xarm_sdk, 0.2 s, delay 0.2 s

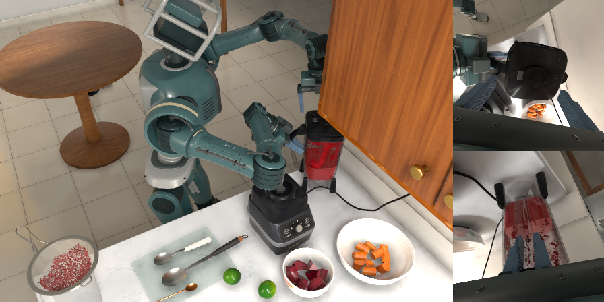R 438 -65 167, 74 1 -67, -2 100 0, 16. L 488 -66 344, 13 -1 -99, 99 -2 13, 104. Base. Camera 318 -1202 1165, -9 74 -67, 100 9 -3
right.set_servo_cartesian([437.8, -64.8, 167.3, -179.9, 47.7, -178.8])
right.set_gripper_position(122)
left.set_servo_cartesian([488.1, -65.5, 344.0, 172.4, 0.3, 88.8])
left.set_gripper_position(804)
base.move(0.0, 0.0, 0.0)

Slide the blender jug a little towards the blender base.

right.set_servo_cartesian([432.3, -65.1, 156.6, -180.2, 48.0, -181.3])
right.set_gripper_position(0)
left.set_servo_cartesian([488.8, -66.6, 343.9, 172.1, 0.5, 88.8])
base.move(0.0, 0.1, 0.0)
